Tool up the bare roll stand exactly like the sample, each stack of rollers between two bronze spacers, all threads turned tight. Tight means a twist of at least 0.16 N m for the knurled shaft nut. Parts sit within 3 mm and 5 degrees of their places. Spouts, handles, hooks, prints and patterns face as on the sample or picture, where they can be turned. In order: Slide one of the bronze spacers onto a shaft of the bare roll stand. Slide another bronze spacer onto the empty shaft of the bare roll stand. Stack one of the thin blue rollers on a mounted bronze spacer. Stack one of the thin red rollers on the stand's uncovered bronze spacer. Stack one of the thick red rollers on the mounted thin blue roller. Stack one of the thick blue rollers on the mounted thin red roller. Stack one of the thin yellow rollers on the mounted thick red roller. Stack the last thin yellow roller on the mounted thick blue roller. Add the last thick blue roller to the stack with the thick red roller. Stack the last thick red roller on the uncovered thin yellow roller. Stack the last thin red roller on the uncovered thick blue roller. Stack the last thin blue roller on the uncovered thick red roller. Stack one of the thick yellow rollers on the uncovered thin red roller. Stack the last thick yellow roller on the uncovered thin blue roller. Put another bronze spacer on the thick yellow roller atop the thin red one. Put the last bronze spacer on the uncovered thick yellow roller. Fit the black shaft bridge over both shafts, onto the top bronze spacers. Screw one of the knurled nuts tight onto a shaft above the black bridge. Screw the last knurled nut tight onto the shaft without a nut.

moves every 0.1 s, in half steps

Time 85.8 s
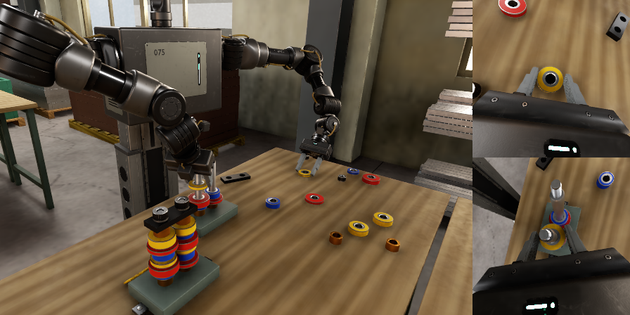C522 R478600450513582556597500477051e420509385 L566626531455567441421500561051e574533612

R500546500 L500500500500500500490
R500532500 L500500500500500500490
R500522500499500498513
R500510500
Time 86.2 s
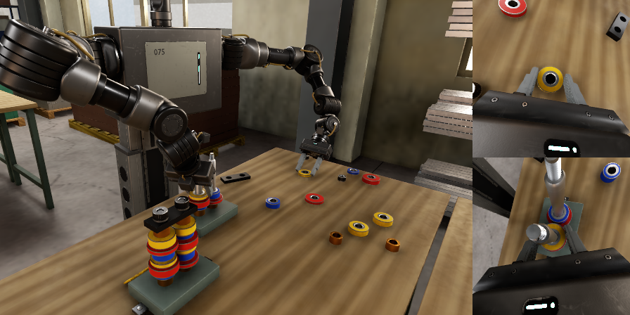C522 R478606450514582556597499477058e422515385 L566626531455567441421500561051e574532612

hold
hold
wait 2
R496490491 L495482498
R492478479 L488464490500502500500
